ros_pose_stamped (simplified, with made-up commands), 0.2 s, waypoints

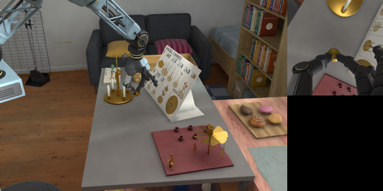R 657 -248 169, 7 16 -98, 100 1 7, 10, tips 0 -20 176, 30 103 172, 0 13 178, -30 103 172. Camera -62 -1254 798, 53 70 -48, 79 -61 -2
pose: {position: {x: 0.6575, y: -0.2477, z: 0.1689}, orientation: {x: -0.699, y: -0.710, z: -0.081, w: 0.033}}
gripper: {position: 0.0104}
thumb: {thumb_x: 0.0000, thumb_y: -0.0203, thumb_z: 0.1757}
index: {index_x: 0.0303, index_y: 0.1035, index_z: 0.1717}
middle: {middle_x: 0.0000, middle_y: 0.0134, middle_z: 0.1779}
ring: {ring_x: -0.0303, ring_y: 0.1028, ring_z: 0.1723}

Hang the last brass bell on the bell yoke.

pose: {position: {x: 0.6623, y: -0.1976, z: 0.1858}, orientation: {x: -0.729, y: -0.678, z: -0.087, w: 0.034}}
gripper: {position: 0.0000}
thumb: {thumb_x: 0.0000, thumb_y: -0.0174, thumb_z: 0.1743}
index: {index_x: 0.0303, index_y: 0.1031, index_z: 0.1719}
middle: {middle_x: 0.0000, middle_y: 0.0075, middle_z: 0.1758}
ring: {ring_x: -0.0303, ring_y: 0.1029, ring_z: 0.1723}
